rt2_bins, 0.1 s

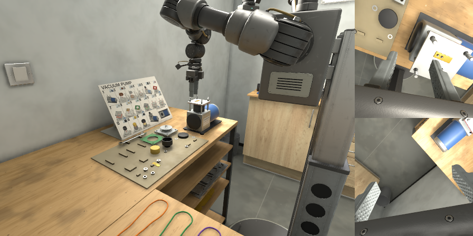R 337 -304 532, 0 1 -100, 53 85 1, 110. L 480 11 221, 1 0 -100, 16 -99 0, 50. Base. Camera -9 886 444, 53 -78 -34, -83 -56 0

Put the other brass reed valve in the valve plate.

0 128 128 128 128 128 128 0 126 150 120 128 130 147 139 128 128 128
